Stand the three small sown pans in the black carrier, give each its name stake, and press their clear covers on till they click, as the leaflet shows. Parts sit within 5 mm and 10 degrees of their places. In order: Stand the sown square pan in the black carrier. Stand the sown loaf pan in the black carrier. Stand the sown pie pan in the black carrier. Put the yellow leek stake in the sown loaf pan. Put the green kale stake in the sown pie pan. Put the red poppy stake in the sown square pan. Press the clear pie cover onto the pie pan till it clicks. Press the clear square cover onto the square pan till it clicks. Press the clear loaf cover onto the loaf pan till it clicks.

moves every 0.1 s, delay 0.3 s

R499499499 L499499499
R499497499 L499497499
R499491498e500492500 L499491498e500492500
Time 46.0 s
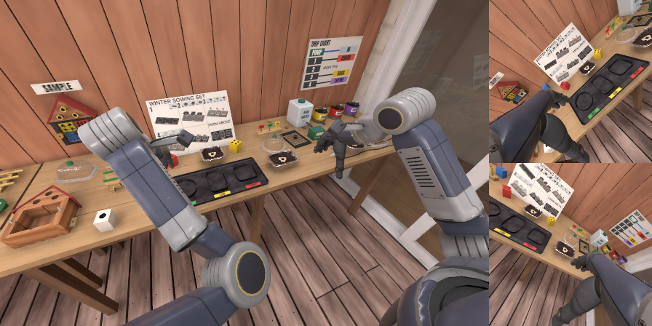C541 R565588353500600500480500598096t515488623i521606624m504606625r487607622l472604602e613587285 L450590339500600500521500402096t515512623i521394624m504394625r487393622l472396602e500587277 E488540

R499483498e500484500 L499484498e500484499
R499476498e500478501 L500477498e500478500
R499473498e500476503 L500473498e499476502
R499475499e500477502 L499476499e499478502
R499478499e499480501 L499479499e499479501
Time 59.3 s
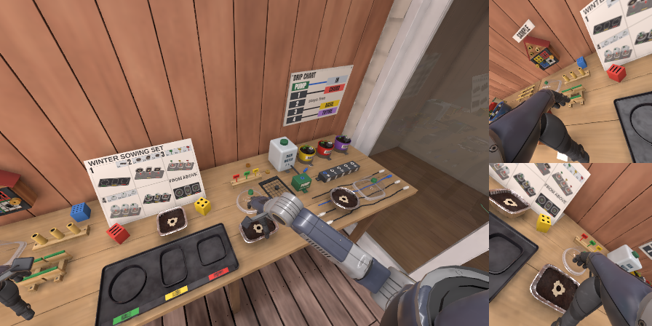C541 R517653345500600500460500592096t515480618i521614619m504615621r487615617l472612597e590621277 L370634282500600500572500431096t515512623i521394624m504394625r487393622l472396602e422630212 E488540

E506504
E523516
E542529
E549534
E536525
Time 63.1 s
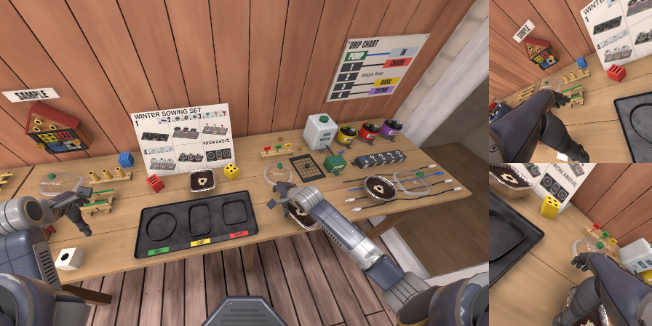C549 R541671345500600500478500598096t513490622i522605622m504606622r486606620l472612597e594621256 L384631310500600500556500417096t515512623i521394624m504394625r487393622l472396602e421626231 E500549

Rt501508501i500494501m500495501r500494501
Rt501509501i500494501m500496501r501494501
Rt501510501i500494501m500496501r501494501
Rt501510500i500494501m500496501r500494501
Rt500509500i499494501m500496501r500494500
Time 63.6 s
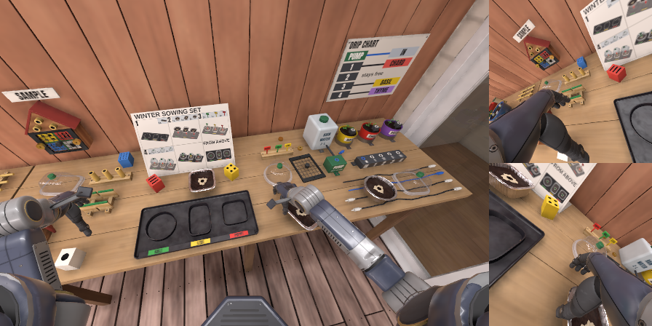C549 R541671345500600500478500598081t513501625i522597624m504598623r486598621l472612597e594621256 L384631310500600500556500417096t515512623i521394624m504394625r487393622l472396602e421626231 E500549

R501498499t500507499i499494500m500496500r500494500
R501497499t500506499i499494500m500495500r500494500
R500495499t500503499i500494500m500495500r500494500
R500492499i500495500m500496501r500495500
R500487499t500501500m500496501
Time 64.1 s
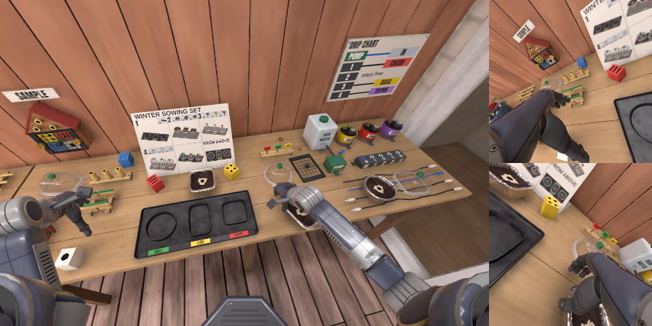C549 R541671345500600500479500598059t514515625i521586625m504591624r487588622l472612597e594621256 L384631310500600500556500417096t515512623i521394624m504394625r487393622l472396602e421626231 E500549

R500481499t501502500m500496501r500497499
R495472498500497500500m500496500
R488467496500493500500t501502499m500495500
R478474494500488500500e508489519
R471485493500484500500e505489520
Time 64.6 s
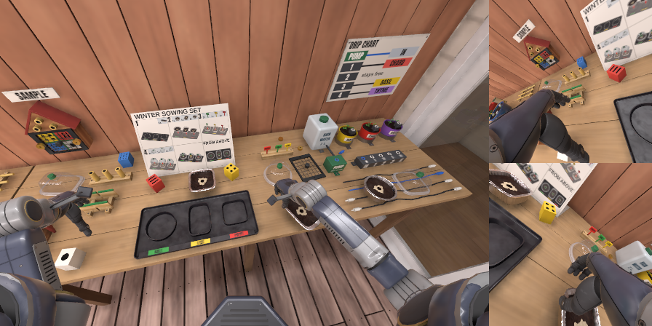C549 R541664345500600500478500598049t515518625i521581625m504584625r487581622l472612597e595620257 L384631310500600500556500417096t515512623i521394624m504394625r487393622l472396602e421626231 E500549

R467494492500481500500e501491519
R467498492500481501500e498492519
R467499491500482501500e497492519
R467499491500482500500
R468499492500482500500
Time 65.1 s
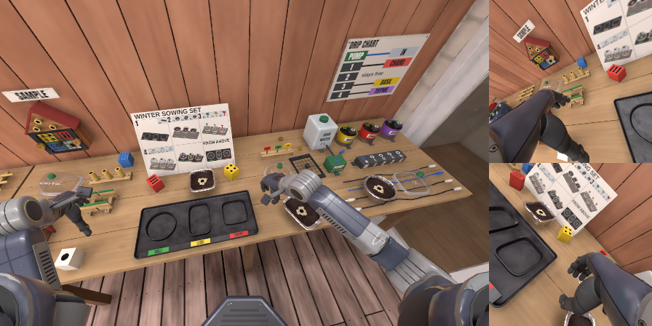C549 R526654342500600500452500588046t515520624i521581625m504580625r487580621l472612597e598615267 L384631310500600500556500417096t515512623i521394624m504394625r487393622l472396602e421626230 E500549

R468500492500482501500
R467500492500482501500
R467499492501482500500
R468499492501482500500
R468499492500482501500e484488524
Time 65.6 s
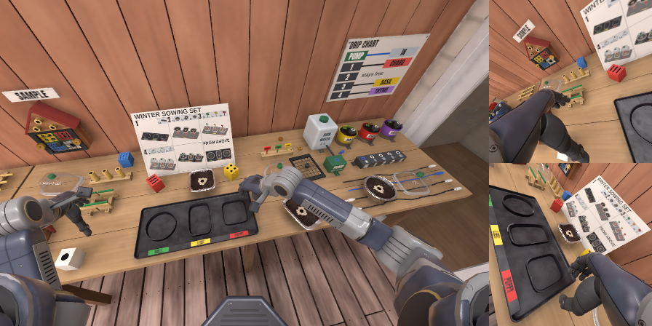C549 R508654338500600500425500566046t515520624i521581625m504580625r487580621l472612597e594611278 L384631310500600500556500417096t515512623i521394624m504394625r487393622l472396602e421626230 E500549

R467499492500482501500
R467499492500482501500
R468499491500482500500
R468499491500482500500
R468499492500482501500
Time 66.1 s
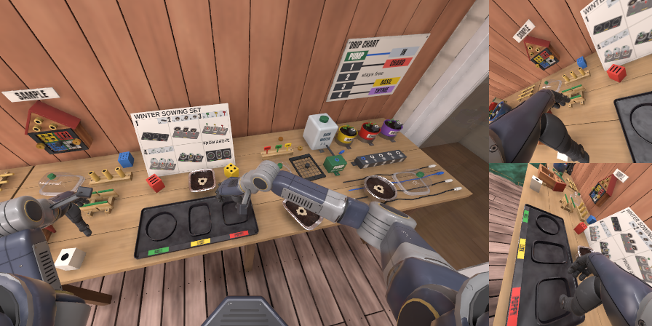C549 R489654334500600500407500536046t515520624i521581625m504580625r487580621l472612597e585605291 L384631310500600500556500417096t515512623i521394624m504394625r487393622l472396602e421626230 E500549

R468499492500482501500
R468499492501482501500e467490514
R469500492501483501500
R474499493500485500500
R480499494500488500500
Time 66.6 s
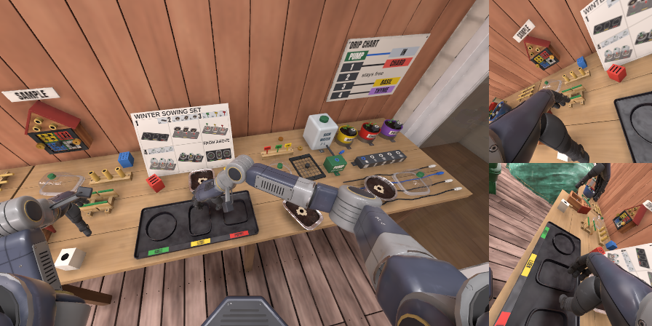C549 R471654329500600500400500501046t515520624i521581625m504580625r487580621l472612597e570601300 L385631310500600500556500417096t515512623i521394624m504394625r487393622l472396602e421626230 E500549

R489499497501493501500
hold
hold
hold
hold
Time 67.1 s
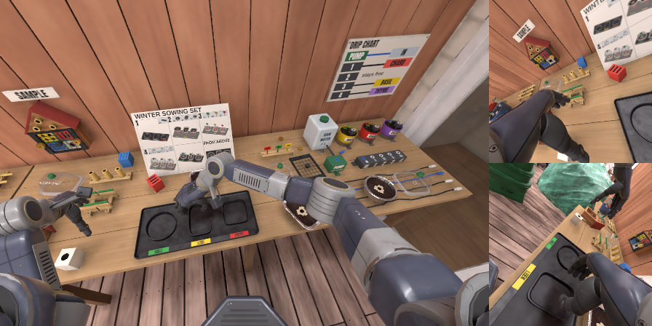C549 R460654327500600501402500479046t515520624i521581625m504580625r487580621l472612597e555597304 L385631310500600500556500417096t515512623i521394624m504394625r487393622l472396602e422626230 E500549

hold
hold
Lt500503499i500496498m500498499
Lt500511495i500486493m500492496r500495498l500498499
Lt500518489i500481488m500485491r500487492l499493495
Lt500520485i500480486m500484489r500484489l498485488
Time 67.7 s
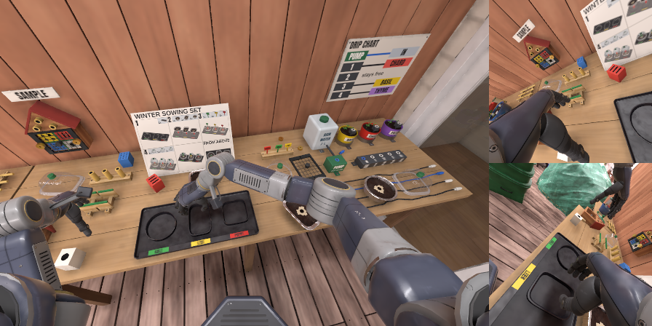C549 R460654327500600501402500479046t515520624i521581625m504580625r487580621l472612597e555597304 L385631310500600500556500417096t515512623i521394624m504394625r487393622l472396602e422626230 E500549

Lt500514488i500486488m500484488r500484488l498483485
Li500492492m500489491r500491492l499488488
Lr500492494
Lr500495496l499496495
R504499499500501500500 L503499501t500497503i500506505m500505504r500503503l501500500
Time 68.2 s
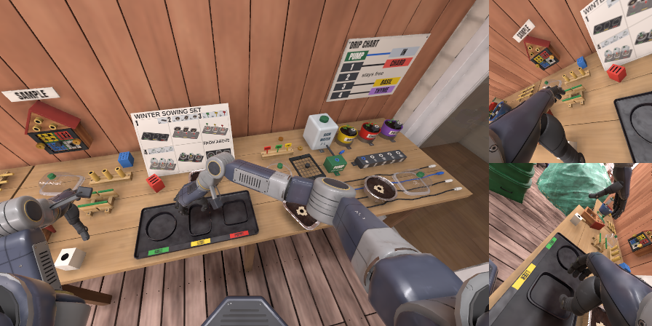C549 R460654327500600501402500480046t515520624i521581625m504580625r487580621l472612597e555597304 L385631310500600500556500417096t515533609i521374611m504376614r487377611l470383592e421626230 E500549

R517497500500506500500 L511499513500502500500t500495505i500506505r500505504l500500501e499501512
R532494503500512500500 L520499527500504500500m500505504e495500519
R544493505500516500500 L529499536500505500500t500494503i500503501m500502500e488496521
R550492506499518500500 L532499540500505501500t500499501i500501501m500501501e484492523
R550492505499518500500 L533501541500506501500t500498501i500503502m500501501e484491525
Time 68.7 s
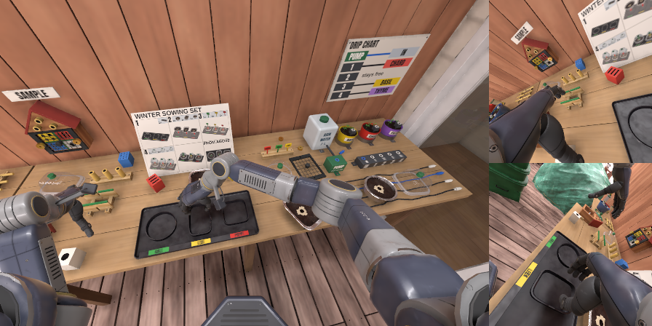C549 R465653328500600501401500486046t515520624i521581625m504580625r487580621l472612597e559598304 L388631315500600500555500416096t515533610i521375612m504374612r487375609l471380589e422627233 E500549

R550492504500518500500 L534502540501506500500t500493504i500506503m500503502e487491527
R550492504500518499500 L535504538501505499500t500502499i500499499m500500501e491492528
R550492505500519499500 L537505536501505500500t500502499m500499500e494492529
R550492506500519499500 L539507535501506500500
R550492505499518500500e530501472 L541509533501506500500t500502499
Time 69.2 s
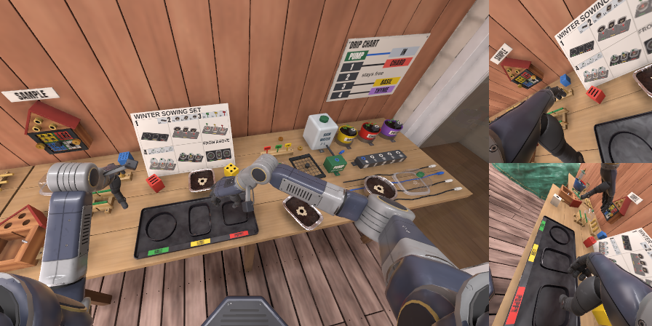C549 R491649331499600501402499520046t515520624i521581625m504580625r487580621l472612597e584602294 L405632337500600500546500411096t515527614i521381614m504377614r487375610l471380589e413623246 E500549

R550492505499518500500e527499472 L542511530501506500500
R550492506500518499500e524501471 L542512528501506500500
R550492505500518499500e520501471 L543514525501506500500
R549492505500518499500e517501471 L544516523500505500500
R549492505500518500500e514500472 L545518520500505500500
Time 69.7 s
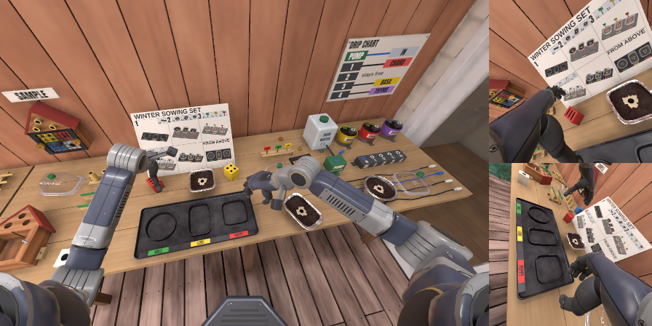C549 R519645334499600500416499554046t515520624i521581625m504580625r487580621l472612597e602604278 L427638356500600500535500407096t515530612i521376612m504376614r487375610l471380589e413619261 E500549

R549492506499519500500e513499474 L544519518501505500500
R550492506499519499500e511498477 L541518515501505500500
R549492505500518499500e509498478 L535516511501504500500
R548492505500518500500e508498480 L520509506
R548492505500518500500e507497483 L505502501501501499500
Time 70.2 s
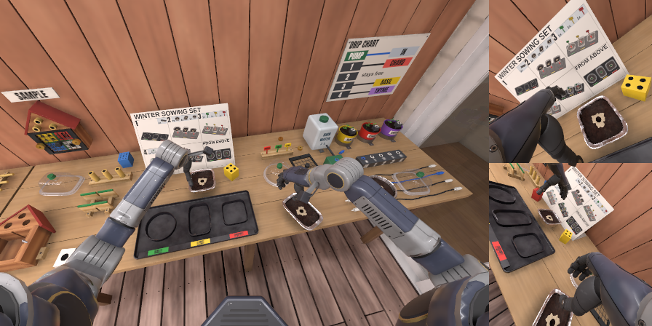C549 R543641338499600500437500578046t515520624i521581625m504580625r487580621l472612597e612604261 L449646367500600499527500404096t515531612i521376612m504376614r487375610l471380589e419616275 E500549

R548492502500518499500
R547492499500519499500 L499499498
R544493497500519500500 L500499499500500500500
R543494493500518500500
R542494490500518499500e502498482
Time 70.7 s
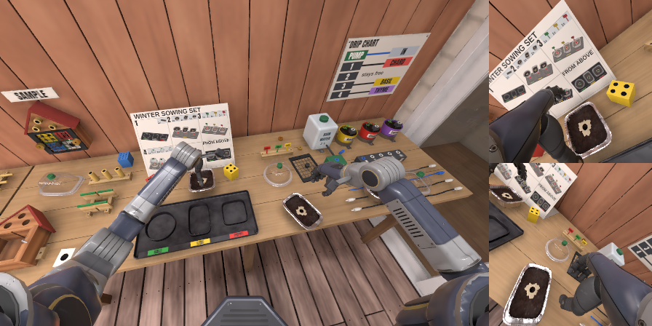C549 R573636340500600500471500596046t515520624i521581625m504580625r487580621l472612597e616603249 L458651371500600500523500403096t515531612i521376612m504376614r487375610l471380589e422615279 E500549

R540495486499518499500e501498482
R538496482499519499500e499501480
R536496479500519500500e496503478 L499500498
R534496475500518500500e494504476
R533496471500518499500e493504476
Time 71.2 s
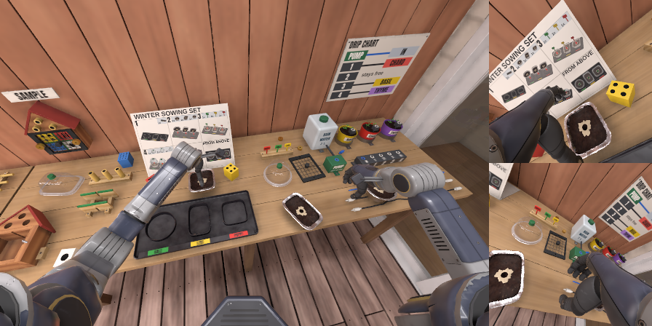C549 R597634335500600500507500600046t515520624i521581625m504580625r487580621l472612597e616604238 L458651371500600500523500403096t515531612i521376612m504376614r487375610l471380589e422615279 E500549

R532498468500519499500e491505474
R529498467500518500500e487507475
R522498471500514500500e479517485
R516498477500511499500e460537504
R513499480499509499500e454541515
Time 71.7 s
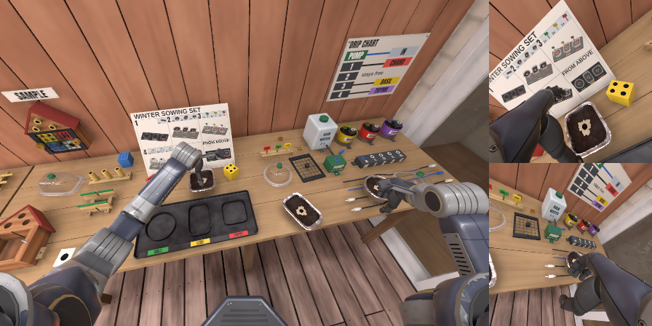C549 R616632321500600500542500591046t515520624i521581625m504580625r487580621l472612597e612606224 L458651371500600500523500403096t515531612i521376612m504376614r487375610l471380589e422615279 E500549

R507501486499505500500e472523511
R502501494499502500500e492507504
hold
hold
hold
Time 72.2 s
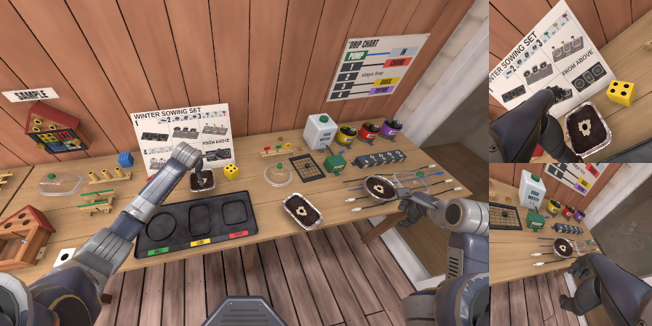C549 R624632310500600500556500583046t515520624i521581625m504580625r487580621l472612597e595621223 L458651371500600500523500403096t515531612i521376612m504376614r487375610l471380589e423615279 E500549

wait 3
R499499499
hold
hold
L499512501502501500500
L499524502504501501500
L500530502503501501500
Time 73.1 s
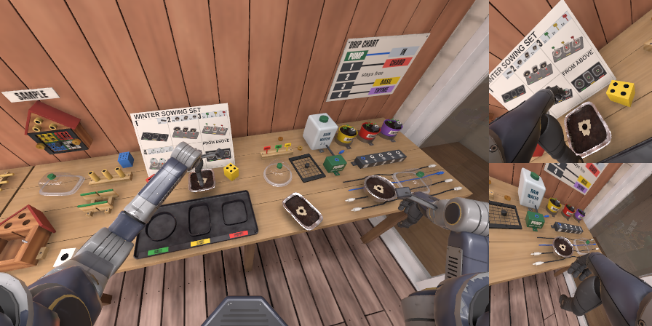C549 R624632310500600500557500582046t515520624i521581625m504580625r487580621l472612597e595621223 L458651371500600500523500403096t515531612i521376612m504376614r487375610l471380589e422615279 E500549

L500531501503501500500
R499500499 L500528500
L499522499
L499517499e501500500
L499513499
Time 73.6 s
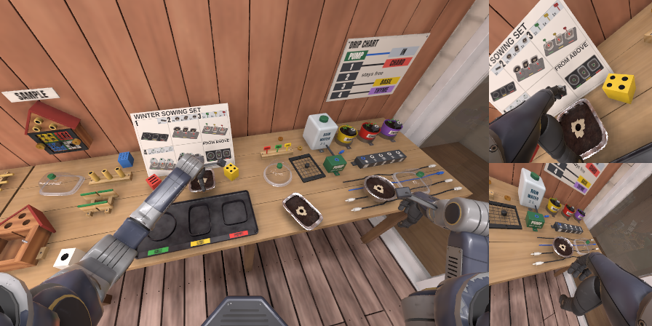C549 R624632310500600500557500582046t515520624i521581625m504580625r487580621l472612597e595621223 L458663372499600505521505402096t515531612i521376612m504376614r487375610l471380589e425619275 E500549

L499506499
hold
hold
Lt503497504i501503503m500502503r499502503
L499500499t503490507i502505503m500506503r498507504
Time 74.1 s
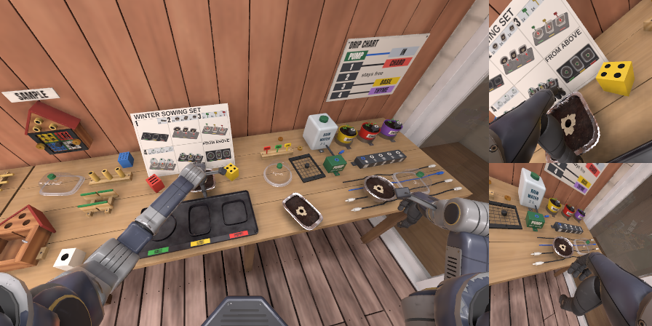C549 R623632310500600500557500582046t515520624i521581625m504580625r487580621l472612597e594621223 L458672372499600505521505402096t515531612i521376612m504376614r487375610l471380589e426620274 E500549

Lt504488507i501506503m500507502
Lt500488506i500507503m500507502r500507503
Lt501482507m500506502r500507503
R499499499 Lt504482506i500504502m500505502r501507503
Lt504482506m500505502r500507503
Lt503482505i501503502m499505502r501507503
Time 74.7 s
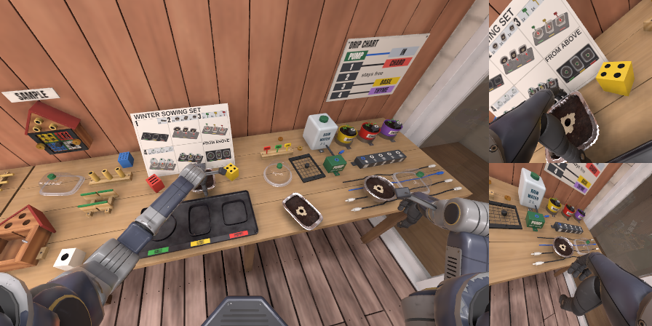C549 R623632310500600500557500582046t515520624i521581625m504580625r487580621l472612597e594621223 L458672372499600505521505402096t519521619i522382615m504382617r486382614l471380589e426620274 E500549

Lt500482504
Lt492482504r501506502
Lt487485502m500504501
Lt488489502
hold
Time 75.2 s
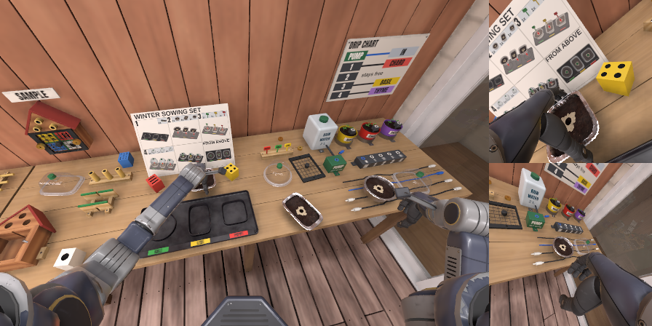C549 R623632310500600500557500582046t515520624i521581625m504580625r487580621l472612597e594621224 L458672372499600505521505402096t522511623i522382616m503385619r486386616l471380589e426620274 E500549

L499499499
L499498499
L499496499
L499493499
L500489500
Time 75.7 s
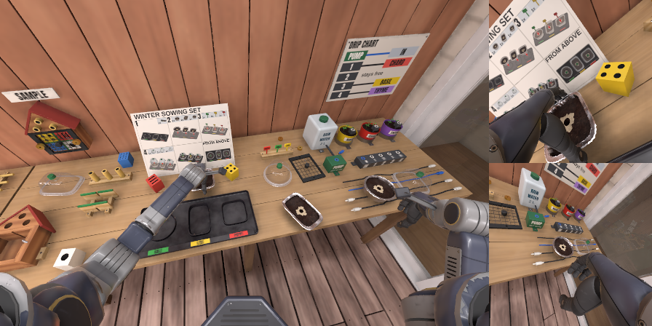C549 R623632310500600500557500582046t515520624i521581625m504580625r487580621l472612597e594621223 L458672372499600505521505402096t513510622i523383616m503385619r486385615l471380589e426620274 E500549

L500486499
L500485499500500501500
L499486499
L500492499i501503502
hold
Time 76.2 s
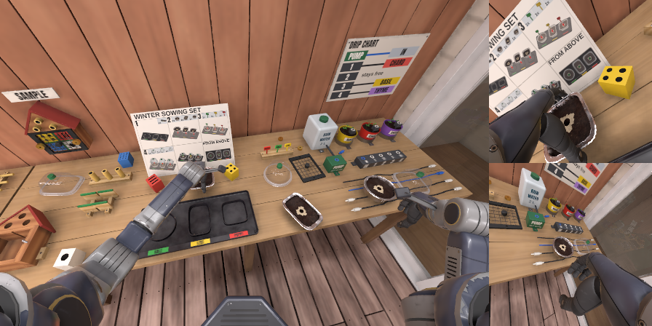C549 R623632310500600500557500582046t515520624i521581625m504580625r487580621l472612597e594621223 L458668372499600505521505402096t512510622i523383617m503385619r486385615l471380589e425620274 E500549

hold
L499499499
hold
hold
L500491499
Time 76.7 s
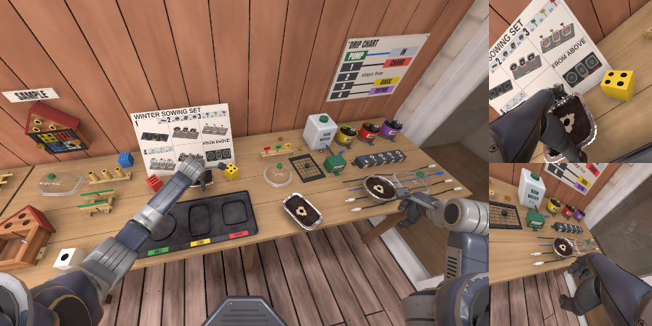C549 R623632310500600500557500582046t515520624i521581625m504580625r487580621l472612597e594621223 L458665372498600505521505402096t512511622i523384617m503385619r486385615l471380589e425619275 E500549

L500483497
L503477489
L507477480e496503493
L512484468500501500500e499508484
L517492460e505514476
L525498459e510514477
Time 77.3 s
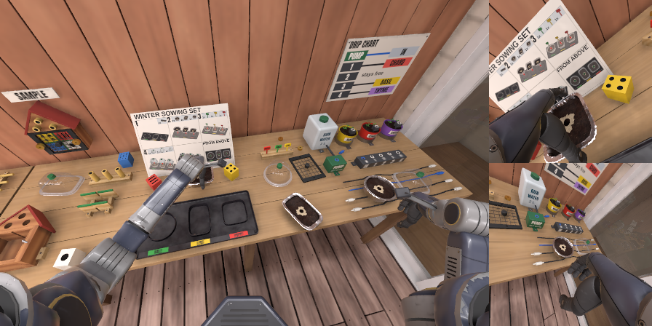C549 R623632310500600500557500582046t515520624i521581625m504580625r487580621l472612597e594621223 L459658369499600505521506402096t512511622i523384617m503385619r486385615l471380589e424619274 E500549

L532500463e513511484
L538500468e514508493
L541500472499501500500e514505501
L541500474e513502505
L539499475e513500508
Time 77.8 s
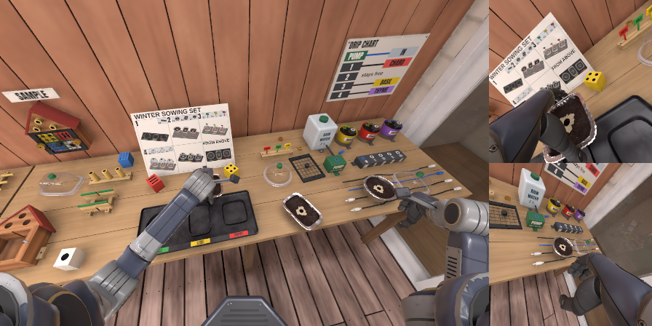C549 R623632310500600500557500582046t515520624i521581625m504580625r487580621l472612597e594621224 L473655350499600506521506402096t512511622i523384617m503385619r486385615l471380589e428626264 E500549

L533499478e511500509
L526499483e509499509
L514499491e505499506
L504499497
hold
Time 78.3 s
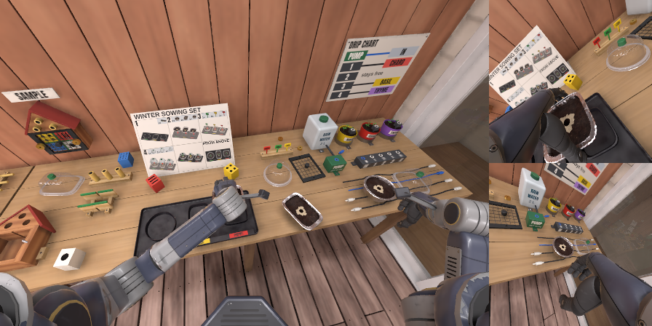C549 R623632310500600500557500582046t515520624i521581625m504580625r487580621l472612597e594621224 L493655337499600505520505402096t512511622i523384617m503385619r486385615l471380589e435627266 E500549

hold
hold
hold
L499507500
L500516501
L500523501501501499500
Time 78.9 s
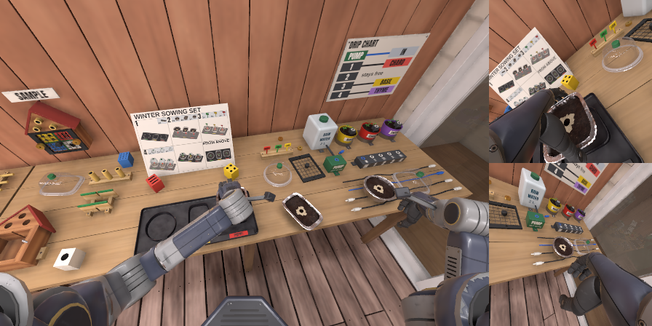C549 R623632310500600500557500582046t515520624i521581625m504580625r487580621l472612597e594621223 L496655336499600505520505402096t512511622i523384617m503385619r486385615l471380589e437627267 E500549

L500525501
L500521500
L499515499
L499512499e499500500
L499510499
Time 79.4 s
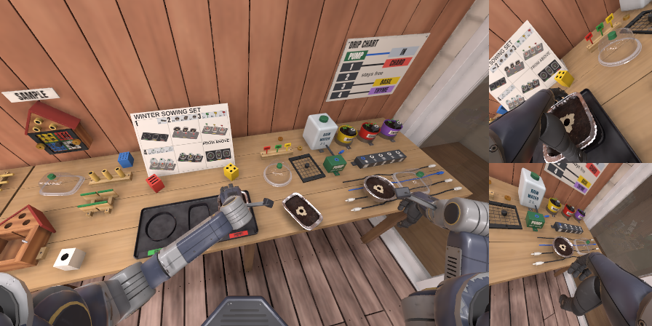C549 R623632310500600500557500582046t515520624i521581625m504580625r487580621l472612597e594621224 L496666337500600505519505402096t512511622i523384617m503385619r486385615l471380589e437628263 E500549

hold
L499501499
hold
hold
Lt499491502i500502501m500503501r501505502
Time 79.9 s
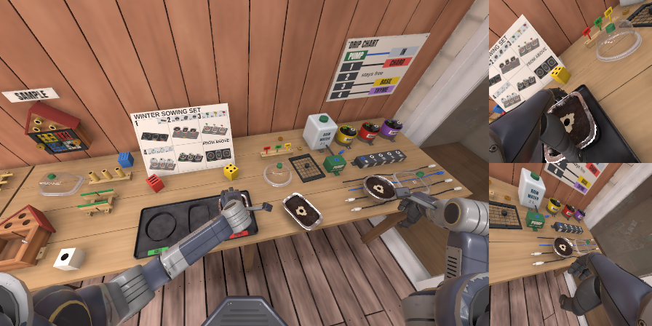C549 R623632310500600500557500582046t515520624i521581625m504580625r487580621l472612597e594621224 L496671337500600506519506402096t512511622i523384617m503385619r486385615l471380589e437629262 E500549

Lt499497501i500501500m500501500r500502501
Lt500501499i500499499m500499499r500499499l500499499
Lt500502499i500498498m500498498r500498498l499498498
Lt501503498i500496497m500497497r500497497l499497496
Lt499504498i500495497m500496497r500496497
Lt503514492i499494495m500491494r501492495l499498497
L500497499t502514492i499497498m501493496l500498498
L500483499t500510495m501497499r501497499l501501501
